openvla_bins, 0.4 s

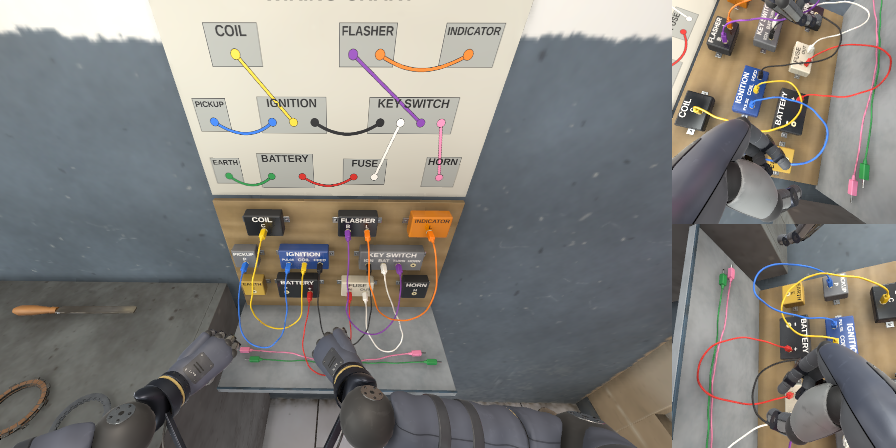R 13 278 588, 31 29 91, -77 -48 42, 9, tips 15 30 125, 15 64 125, 6 43 74, -10 40 66, -22 39 59. L -239 275 592, -18 23 96, -72 64 -28, 10, tips 15 -29 125, 15 -65 126, 6 -44 74, -10 -40 65, -22 -39 59. Base. Head 0 39. Camera 742, 0 -78 -62

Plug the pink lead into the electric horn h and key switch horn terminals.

185 154 145 123 176 159 23 128 128 128 128 128 128 128 128 128 128 128 128 128 128 128 128 154 145 118 79 101 25 128 128 128 128 128 128 128 128 128 128 128 128 128 128 128 128 128 128 128 128
